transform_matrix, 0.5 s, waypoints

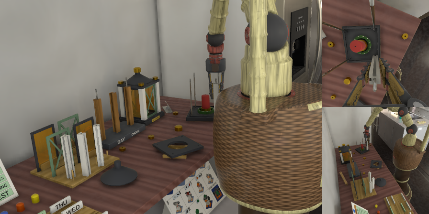R 475 -437 131, 0 1 -100, -90 -43 -1, 28. Base. Camera -476 1175 697, 60 -74 -31, -79 -61 -7
matrix: 0.429 -0.903 0.005 0.475 -0.903 -0.429 0.006 -0.437 -0.004 -0.007 -1.000 0.131; gripper: 0.028
base: 0.000 0.000 0.000

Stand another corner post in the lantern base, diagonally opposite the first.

matrix: 0.416 -0.909 0.007 0.476 -0.909 -0.416 0.003 -0.437 0.000 -0.007 -1.000 0.131; gripper: 0.035
